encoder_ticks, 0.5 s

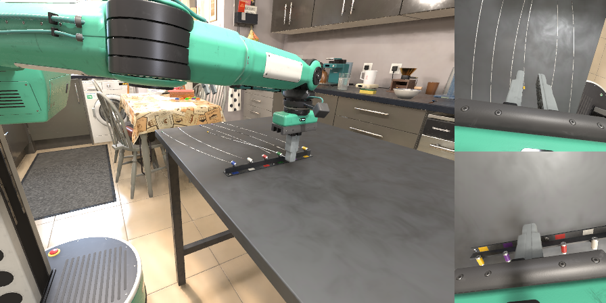R joints 87 45 -94 69 -90 83 108, 716 -391 886, 0 -1 -100, -100 -9 0, 0. L joints 119 21 -123 98 124 -37 165, 612 -23 1017, 15 -49 -86, -96 -29 0, 20. Torso joints 600. Camera 340 -855 1124, 35 86 -37, 93 -37 2
3034,2559,978,2829,1021,2994,3282,0,3403,2290,648,3164,3460,1630,3923,20,600

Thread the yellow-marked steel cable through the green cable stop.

3036,2612,969,2723,1043,2992,3178,0,3403,2291,648,3164,3460,1630,3923,20,600
